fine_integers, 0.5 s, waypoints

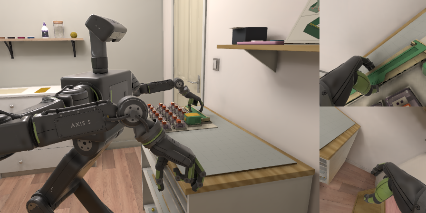R 420 -356 1001, 0 -1 -100, 94 35 0, 67, tips 14 6 125, 24 88 126, 7 88 125, -10 41 66, -21 39 59. L 301 692 905, 5 2 -100, -86 -51 -5, 50, tips 15 -16 124, 24 -81 125, 6 -82 125, -10 -43 55, -22 -42 50. Base. Camera 541 -893 1339, -28 93 -24, 96 29 -1
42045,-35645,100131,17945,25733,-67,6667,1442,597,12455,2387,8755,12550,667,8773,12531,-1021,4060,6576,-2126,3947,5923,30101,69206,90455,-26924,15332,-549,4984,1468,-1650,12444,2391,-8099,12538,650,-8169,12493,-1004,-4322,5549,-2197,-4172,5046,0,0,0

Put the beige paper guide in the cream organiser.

42031,-35657,100136,17927,25738,-76,6676,1446,605,12457,2382,8676,12551,661,8695,12538,-1034,4062,6521,-2091,3951,5938,30168,69203,91068,-26809,15272,-449,3510,1675,-4169,11926,2261,-6526,12320,551,-7097,12287,-1016,-4348,5537,-2104,-4039,5163,-40,63,2
